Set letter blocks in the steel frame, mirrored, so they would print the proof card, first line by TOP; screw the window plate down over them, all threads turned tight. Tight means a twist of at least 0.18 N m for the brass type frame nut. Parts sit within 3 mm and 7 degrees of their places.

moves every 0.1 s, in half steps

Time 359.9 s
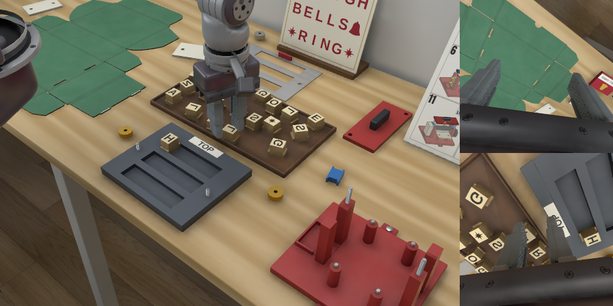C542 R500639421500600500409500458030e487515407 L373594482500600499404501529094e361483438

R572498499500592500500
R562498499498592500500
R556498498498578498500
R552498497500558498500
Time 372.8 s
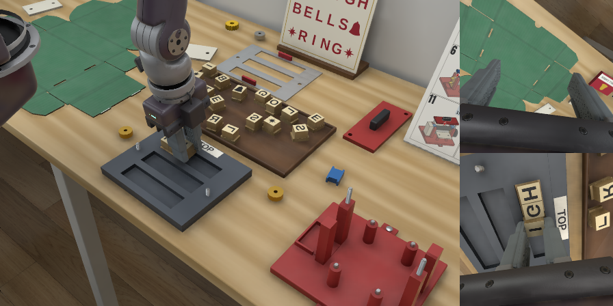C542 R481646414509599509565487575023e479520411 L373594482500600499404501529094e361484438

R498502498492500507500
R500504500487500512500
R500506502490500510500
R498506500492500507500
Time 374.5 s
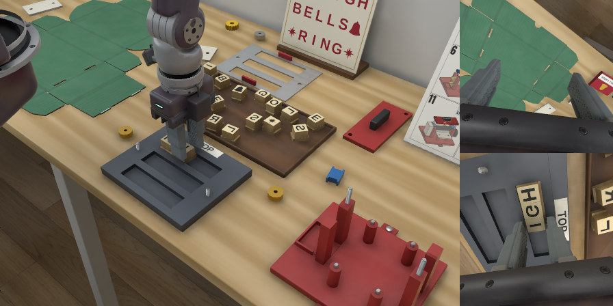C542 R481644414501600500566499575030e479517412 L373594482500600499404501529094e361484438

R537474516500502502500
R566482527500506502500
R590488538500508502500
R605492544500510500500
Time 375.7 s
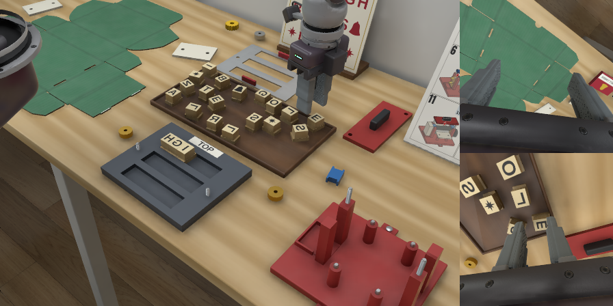C542 R536639438499600499577501564030e498533407 L373594482500600499404501529094e361483438

R503514503
hold
hold
R498498500
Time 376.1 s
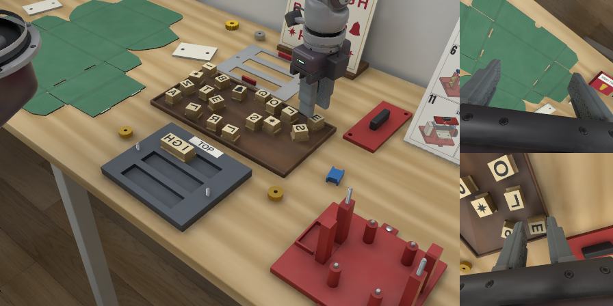C542 R537642439500600500577500564030e498536407 L373594482500600499404501529094e361484438

hold
R498498500500502500500
hold
hold
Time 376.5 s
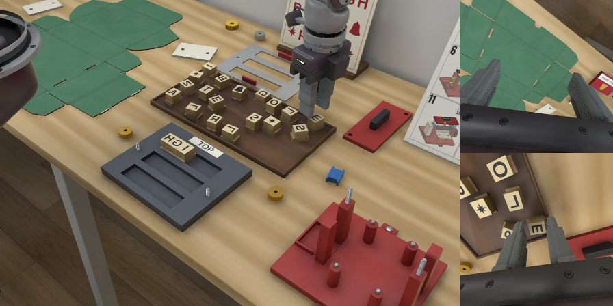C542 R537642439500600500577500563030e498536407 L373594482500600499404500529094e361484438

R499510496
R499522494
R499526496
R498524498
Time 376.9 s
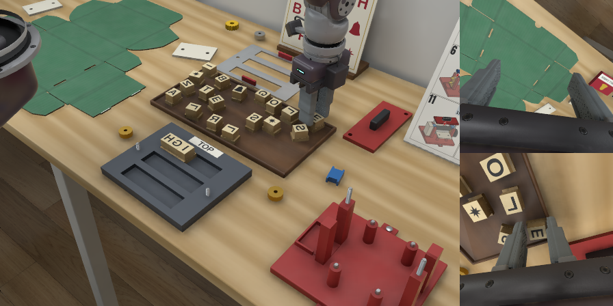C542 R537647438500600500577501563030e498540407 L373594482500600499404501529094e361484438

R498514500
R498502500502500498470
hold
hold
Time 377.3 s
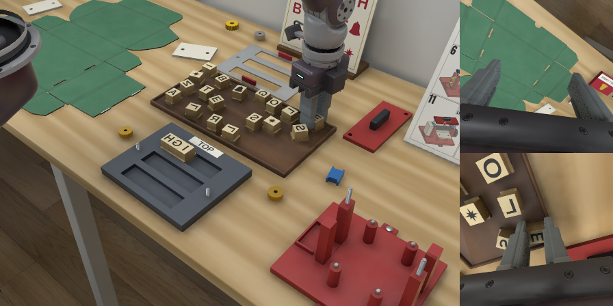C542 R537648438500600501578500563023e498542407 L373594482500600499404501529094e361484438

hold
R498494498
R498482500
R496470499
R491462494498494500500
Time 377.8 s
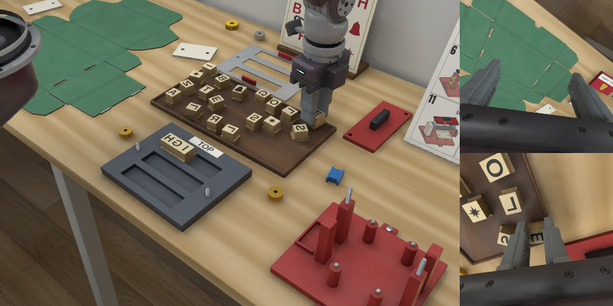C542 R537645438500600501578499563023e498539407 L373594482500600499404500529094e361484438

R484460490498486502500
R474470486500464502500
R469482483500440500500
R464488480500420500500
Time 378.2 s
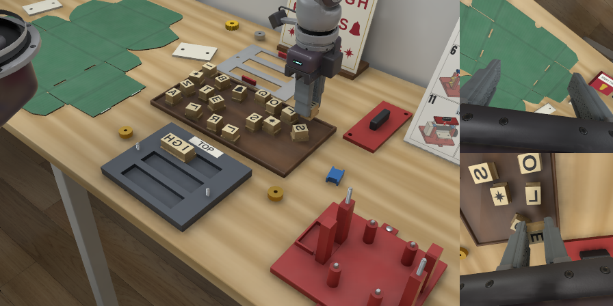C542 R532639436500600500557500582023e497529406 L373594482500600499404500529094e361484438

R462490479500406502500
R462492479500400502500
R462492479500400500500
R462494477500400500500
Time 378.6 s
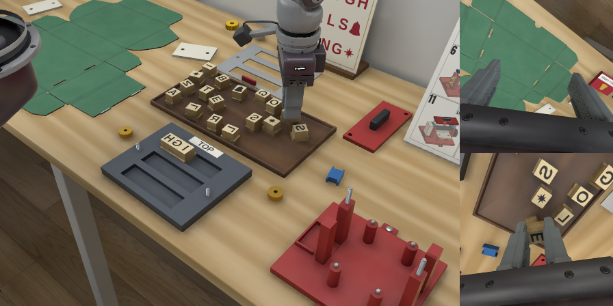C542 R525638431500600500487500599023e494523406 L373594482500600499404500529094e361484438

R462496477500398502500
R462496477500398502500
R462494479500400500500
R462496479500400500500
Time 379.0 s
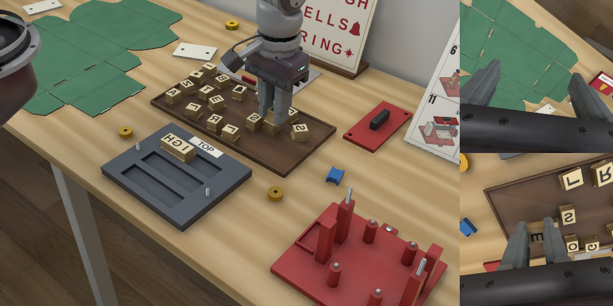C542 R516637427500600500422500562023e492518405 L373594482500600499404500529094e361484438

R462496479500398500500
R462498479500398500500
R462498477500400502500
R464498478500402502500
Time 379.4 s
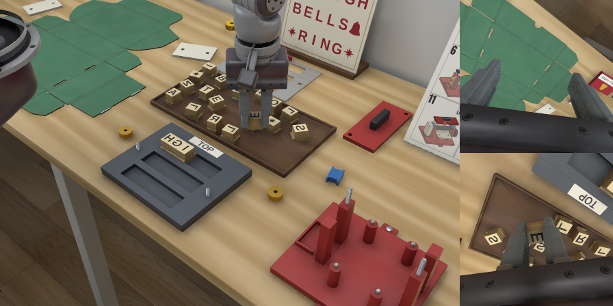C542 R508637422500600500401500490023e490515405 L373594482500600499404501529094e361484438

R460498477500404500500
R455498474502416500500
R447498472502432498500
R436500463506458493500
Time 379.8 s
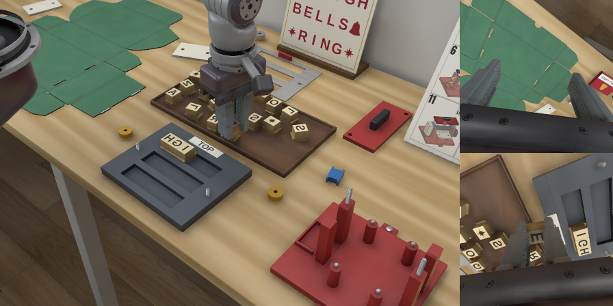C542 R499637417501600501426501433023e487512405 L373594482500600499404500529094e361484438

R429502462511480488500e469494491 Le499502504
R439504468512490490500e473502492
R458508476510494494500
R478518487
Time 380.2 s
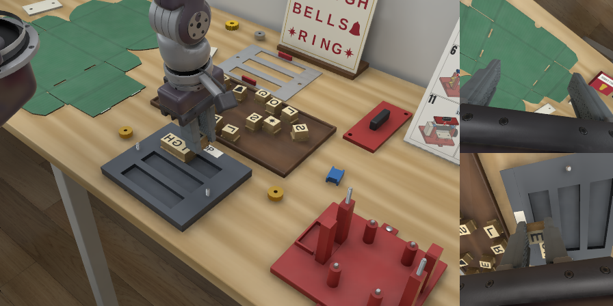C542 R486639410508599509434512425023e481512403 L373594482500600499404501529094e361484438

R493524496
R498516500500500498500
R498504498
hold
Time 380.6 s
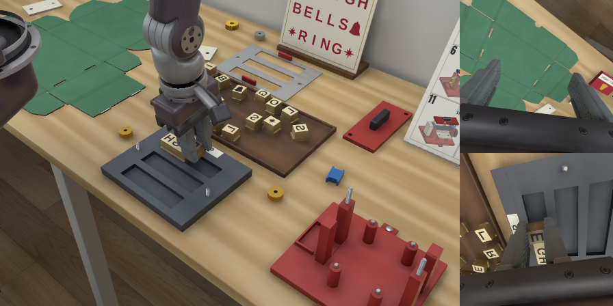C542 R486642410508599510435513425023e482516404 L373594482500600499404501529094e361484438

R498498498
hold
R500506502
R497514503
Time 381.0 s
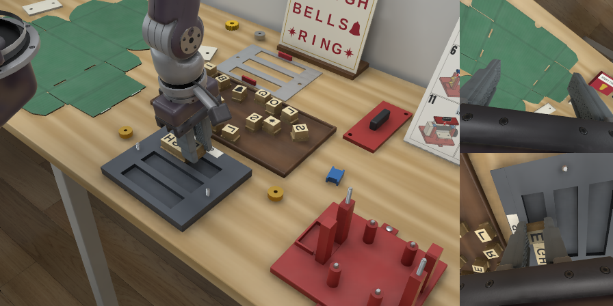C542 R486643410508599510435513425023e482517405 L373594482500600499404501529094e361484438

R496514501
R496510499502498500500
hold
R497502497498500502500
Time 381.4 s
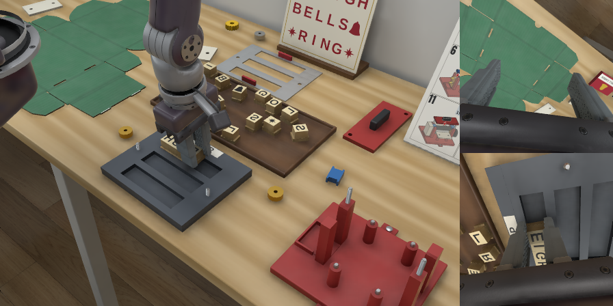C542 R485646410508599510435513425023e482519405 L373594482500600499404501529094e361484438

R498502498492500507500
R500504500487500512500
R500504502488500510500
R498506502492500507500
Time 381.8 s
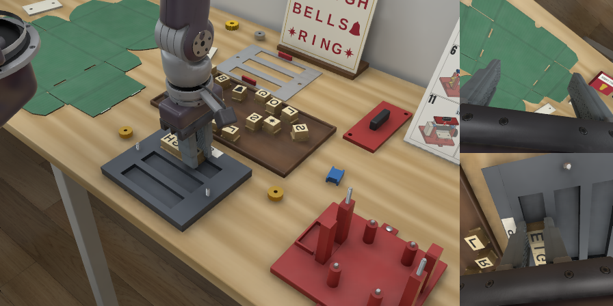C542 R485647410502600502435503424023e483520407 L373594482500600499404501529094e361484438

R498504502497500503500
R498502500
hold
hold
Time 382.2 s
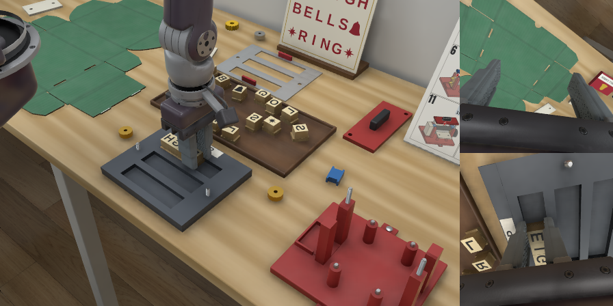C542 R485648411500600501435501424023e483521407 L373594482500600499404501529094e361484438

R498498498500500500510
R498498498500500500507
hold
R498486500
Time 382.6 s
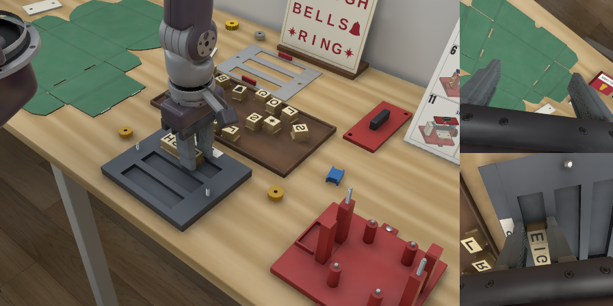C542 R485648411500600501435501424030e483521407 L373594482500600499404501529094e361484438

R500472500
R507466508
R516466520
R529474537498502500500e513478523 Le500504502
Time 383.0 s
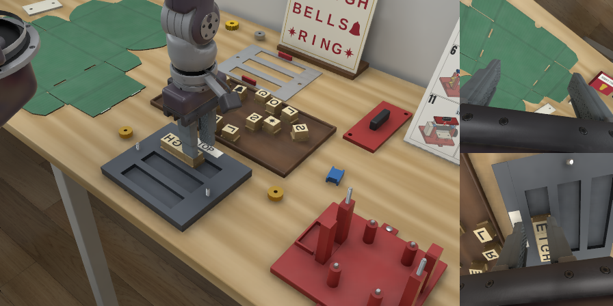C542 R487641413500600501435501424030e482515407 L373594482500600499404501529094e361484438

R540486550e525490536 Le500504500
R537494545498518500500e519500527 Le500504500
R526498532500544500500
R516498522500566500500
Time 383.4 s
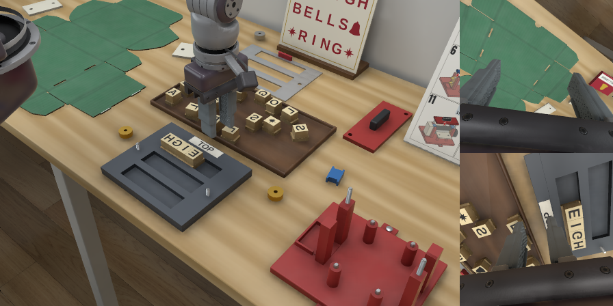C542 R494639422500600500423500436030e485514412 L373594482500600499404501529094e361484437

R511496515500584500500
R511496515500594498500
R511498515500598498500
R510500512500594498500
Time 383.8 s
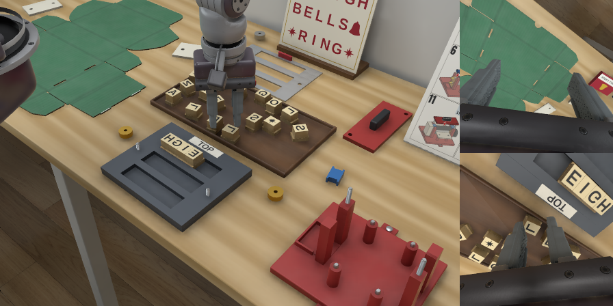C542 R497639426500600500400500500030e486514413 L373594482500600499404501529094e361484437

R508500510500586500500
R510498512500568500500
R510496512500548500500
R508504510500528500500
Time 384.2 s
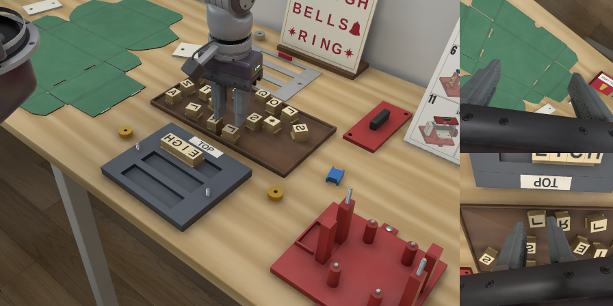C542 R499639429500600500413500550030e486515413 L373594482500600499404501529094e361484437

R503514505
R500514500500502498500
hold
hold
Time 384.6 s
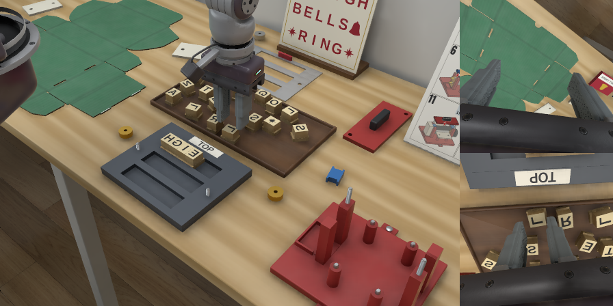C542 R500642430500600500416500555030e486518414 L373594482500600499404501529094e361484437

hold
hold
R498512502
R497524503502498502500
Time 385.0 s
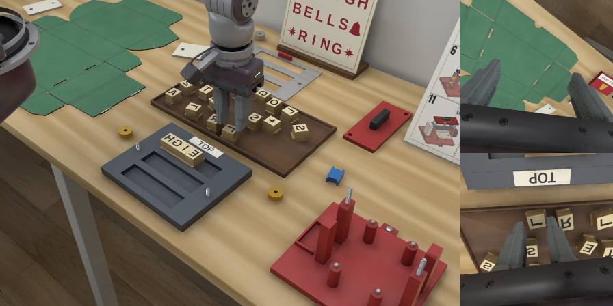C542 R499644430500600500416500554030e486519414 L373594482500600499404501529094e361484437

R498526502
R498524500
R498514498
R498502498500500498470
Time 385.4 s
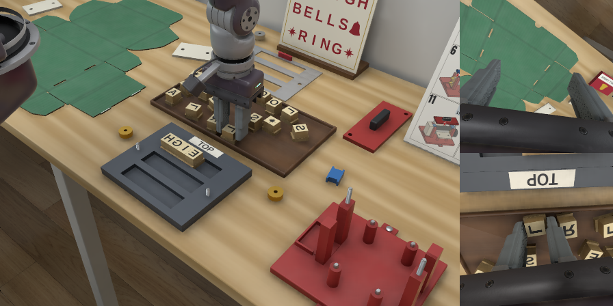C542 R500648430499600500416499554030e487524415 L373594482500600499404501529094e361484437

hold
hold
hold
R498496500
R498484500
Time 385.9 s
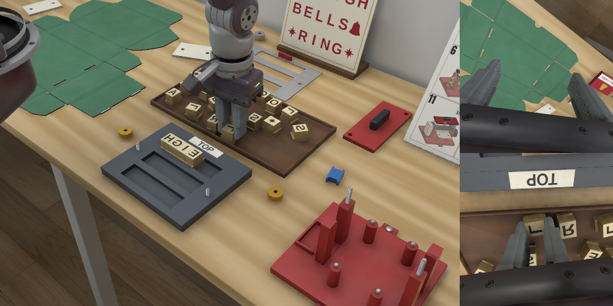C542 R499648430500600500416500554023e487524415 L373594482500600499404501529094e361484437

R498472498
R497462495500508500500
R496460491498522500500
R495470487498544500500
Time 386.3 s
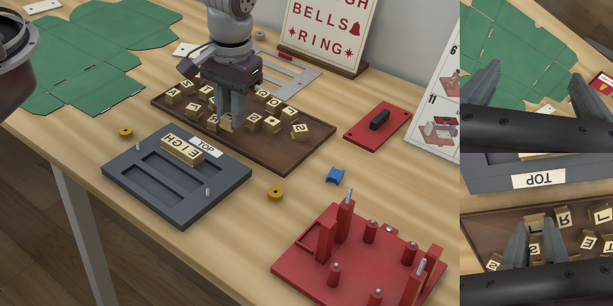C542 R499640429500600500423500564023e486517414 L373594482500600499404501529094e361484437

R493484486500566500500
R491490484500582500500
R493492484500592500500
R493494484500596500500
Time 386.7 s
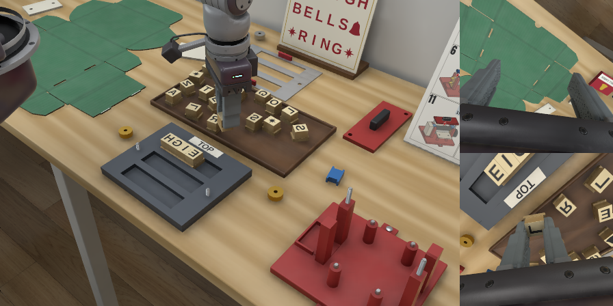C542 R498638426500600500476500597023e486514412 L373594482500600499404501529094e361484437

R491494484500598500500
R490494479500594500500
R489494477500586500500
R488494473500570498500
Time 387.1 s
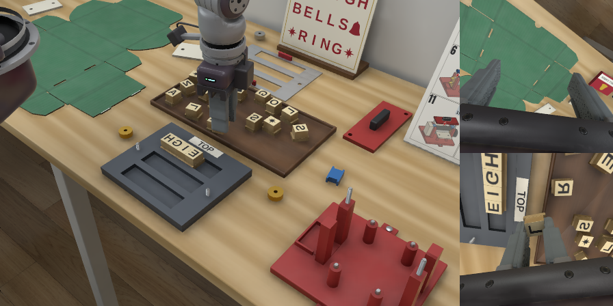C542 R496637422500600500543500590023e486512411 L373594482500600499404501529094e361484437

R484496462503552497500
R477498446508536493500e512494484 Le500504502
R471500436512522490500
R473506445512512492500
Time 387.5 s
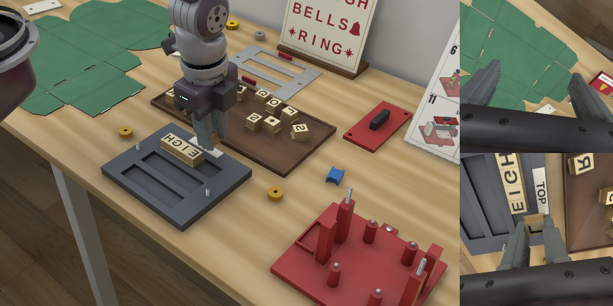C542 R491638410506600507563491577023e488511407 L373594482500600499404501529094e361484437

R482512461508506493500
R490520479
R495524493500502498500
R498514500
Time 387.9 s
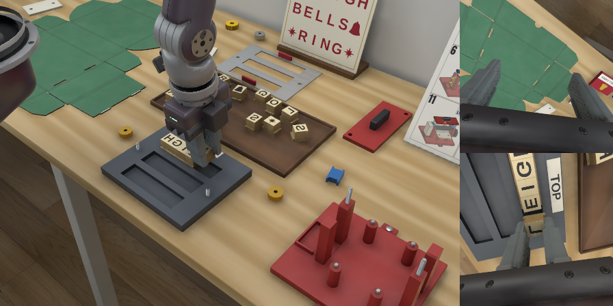C542 R490642407508599509565488575023e490516405 L373594482500600499404501529094e361484437

hold
R498498498
hold
R498500498502500500500
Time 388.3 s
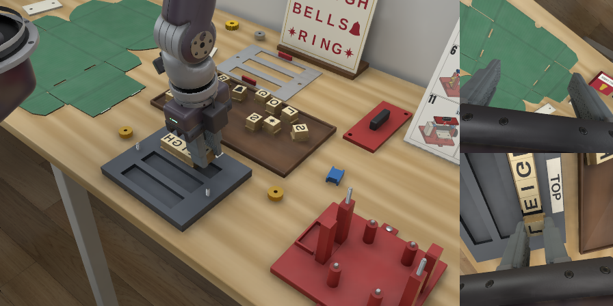C542 R490642407508599509565487575023e491517406 L373594482500600499404501529094e361484437

R496506499
R494512501
R494512501
R496510499
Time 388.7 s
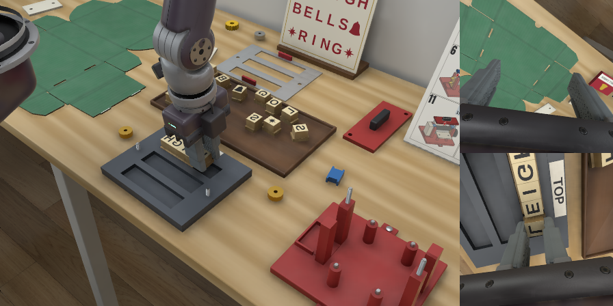C542 R489645407508599510565487575023e491519406 L373594482500600499404501529094e361484437

R497506497
R497502497500500502500
R498502500492500507500
R498502500488500510500
